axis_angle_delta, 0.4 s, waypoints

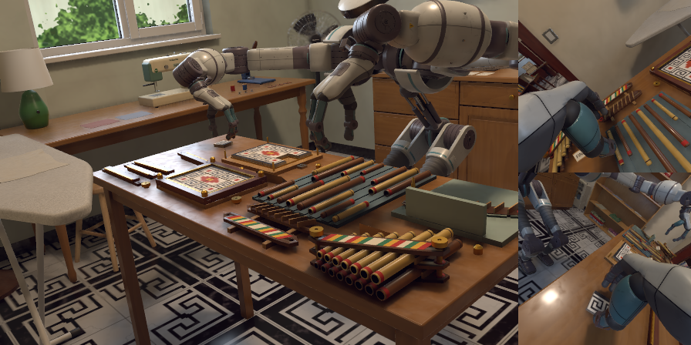R 687 -246 847, 1 0 -100, -30 95 0, 58, tips 22 19 153, 30 97 155, 6 97 155. L 816 507 977, 0 0 -100, -100 -1 0, 58, tips 22 -19 153, 30 -97 155, 6 -97 155. Base. Camera 1543 1336 1265, -50 -81 -31, -82 56 -10

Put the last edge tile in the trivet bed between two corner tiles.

right position: -0.1 0.0 -2.8; rotation: -0.14 0.14 -0.98 1.9; gripper: 5.8; thumb: 0.0 0.0 0.0; index: 0.0 0.1 0.0; middle: 0.0 0.0 0.0
left position: 0.0 0.0 0.0; gripper: 5.8; thumb: 0.0 0.0 0.0; index: 0.0 0.0 0.0; middle: 0.0 0.0 0.0
base: 0.0 0.0 0.0
